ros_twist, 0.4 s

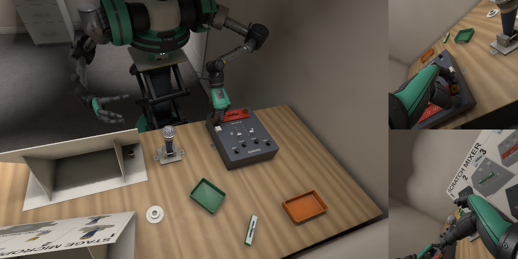R 393 -299 213, 45 88 16, 89 -46 0, 96, tips 15 -12 123, 21 106 124, 4 106 125, -13 107 122, -28 104 102. L 487 64 92, 1 -1 -100, -99 17 -1, 32, tips 15 -23 124, 24 -70 125, 6 -71 125, -10 -41 60, -22 -40 54. Base. Camera 983 -368 744, -54 36 -76, 48 88 8

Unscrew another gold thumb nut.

right_twist: {linear: {x: 0.000, y: 0.000, z: 0.000}, angular: {x: 0.00, y: 0.00, z: 0.00}}
right_gripper: {position: 0.096}
right_thumb: {thumb_x: 0.000, thumb_y: 0.000, thumb_z: 0.000}
right_index: {index_x: 0.000, index_y: 0.000, index_z: 0.000}
right_middle: {middle_x: 0.000, middle_y: 0.000, middle_z: 0.000}
right_ring: {ring_x: 0.000, ring_y: 0.000, ring_z: 0.000}
right_little: {little_x: 0.000, little_y: 0.000, little_z: 0.000}
left_twist: {linear: {x: 0.001, y: 0.011, z: 0.065}, angular: {x: 0.00, y: 0.00, z: -0.18}}
left_gripper: {position: 0.034}
left_thumb: {thumb_x: 0.000, thumb_y: 0.000, thumb_z: 0.000}
left_index: {index_x: 0.000, index_y: 0.000, index_z: 0.000}
left_middle: {middle_x: 0.000, middle_y: 0.000, middle_z: 0.000}
left_ring: {ring_x: 0.000, ring_y: 0.005, ring_z: 0.006}
left_little: {little_x: 0.000, little_y: 0.001, little_z: 0.009}
cmd_vel: {linear: {x: 0.000, y: 0.000}, angular: {z: 0.000}}
